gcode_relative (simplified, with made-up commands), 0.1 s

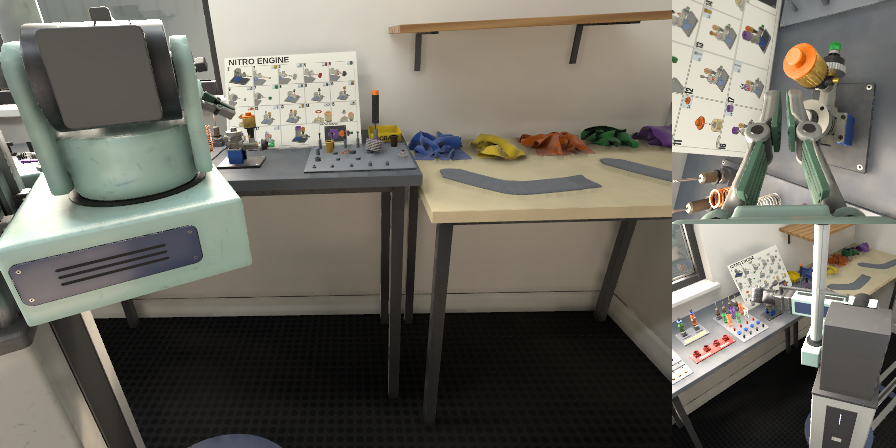R 280 525 996, 85 11 -52, -22 -82 -52, 4. Base. Camera 68 -543 1161, 39 81 -44, 89 -45 -5

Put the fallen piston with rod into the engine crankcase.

G91 G1 X-0.4 Y1.2 Z0.6 A4.6 B4.9 C-3.5 S7.2
